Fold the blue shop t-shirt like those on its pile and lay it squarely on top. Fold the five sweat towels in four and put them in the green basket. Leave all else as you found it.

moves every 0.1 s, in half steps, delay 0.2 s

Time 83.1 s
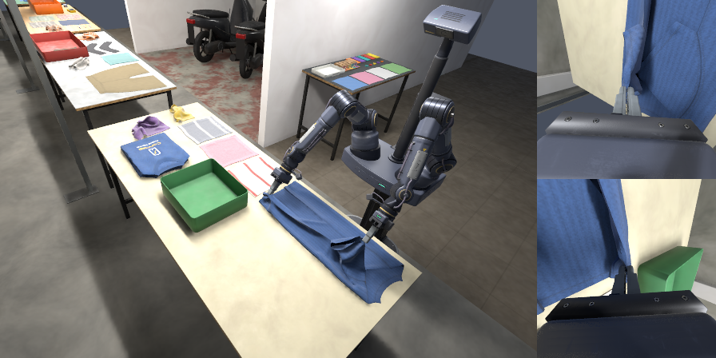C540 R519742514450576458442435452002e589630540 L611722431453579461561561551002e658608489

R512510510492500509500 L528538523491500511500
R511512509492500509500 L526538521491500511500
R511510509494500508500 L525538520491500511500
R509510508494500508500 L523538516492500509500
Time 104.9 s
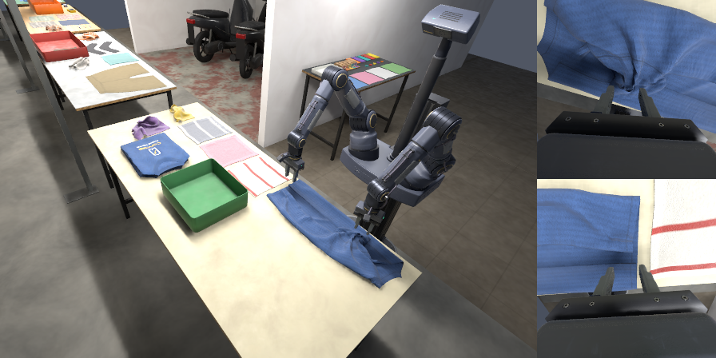C540 R545736539500600500436500577044e581614568 L618736458500600500419500558044e658612475

R527498514 L527500514 B514498501
R530498517 L529498516 B515497501
R529498516 L529498516 B516497500
R529498518 L529498518 B516497500
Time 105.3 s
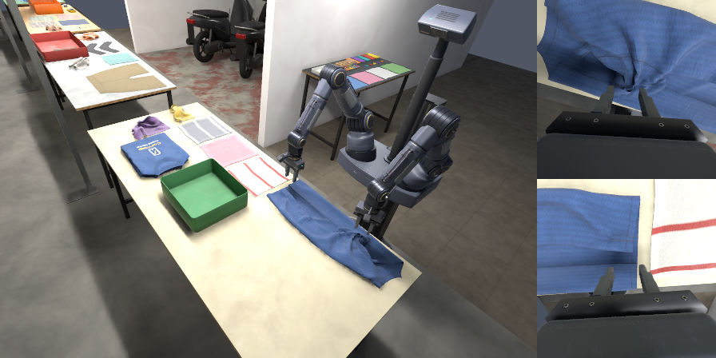C540 R545736538500600500436500577044e578611567 L619736458500600500418500558044e655610473

R530500517 L530498517 B516497500
R532500518 L533498517 B517497500
R530498517 L530500517 B517497500
R530498517 L527500517 B516497500
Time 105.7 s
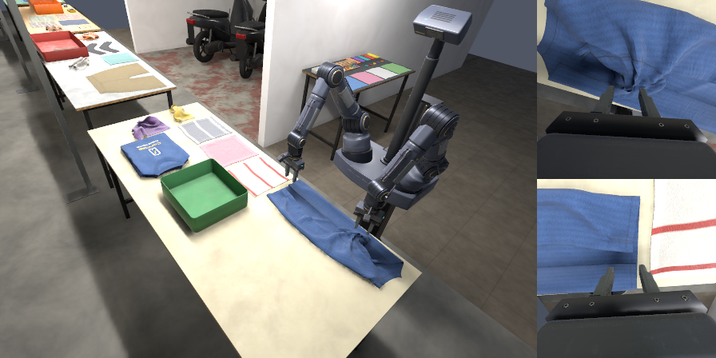C540 R545736538500600500436500577044e574609565 L618736458500600500419500558044e651607471

R529498516 L527498517 B515497501
R529498516 L529498516 B515498500
R529498516 L529500516 B515498500
R524500515 L525500513 B514498500
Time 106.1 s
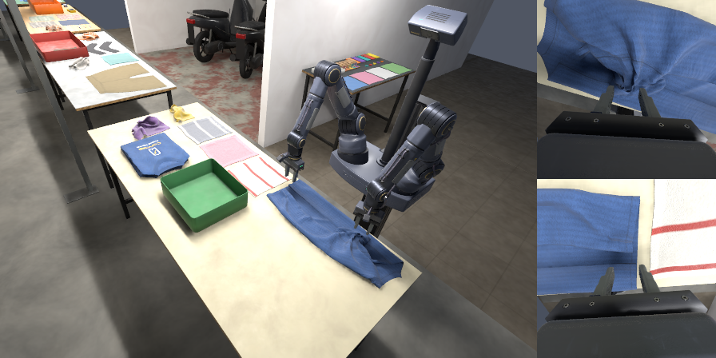C540 R545736539500600500436500577044e570607563 L618736458500600500418500558044e647605469

R523500513 L523498513 B512498501
R520498511 L520498511 B511498500
R520498511 L520500511 B509498500
R515498510 L515500510 B508498500
